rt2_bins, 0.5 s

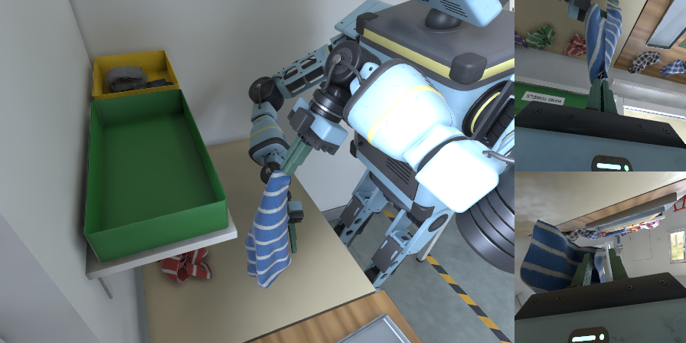R 422 114 898, 25 91 -33, -96 27 0, 30. L 440 115 1172, 50 0 -87, 0 100 0, 2. Base. Camera 669 521 1553, -29 -71 -65, -93 36 1

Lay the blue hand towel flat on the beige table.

0 129 132 126 128 128 130 205 128 128 128 128 128 128 250 128 128 128
